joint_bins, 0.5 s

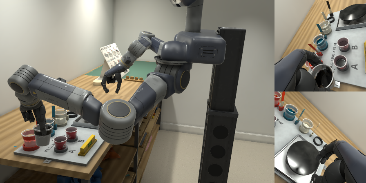R joints 38 101 -84 127 66 -85 86, 396 -78 172, 0 0 -100, 99 11 0, 33, tips 15 23 125, 24 71 126, 7 70 125, -10 40 66, -21 39 59. L joints 64 78 -70 71 103 -86 -44, 510 340 137, -14 -7 -99, -61 79 3, 50, tips 15 -13 124, 23 -79 125, 7 -79 125, -11 -43 56, -22 -42 51. Torso joints 576. Base. Camera 6 1075 538, 21 -93 -29, -97 -23 4

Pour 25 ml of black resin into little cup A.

128 128 128 128 128 128 128 88 128 128 128 128 128 128 128 128 128 128 128 128 128 128 128 123 129 133 108 138 116 122 95 128 128 128 128 128 128 128 128 128 128 128 128 128 128 128 128 128 128 128
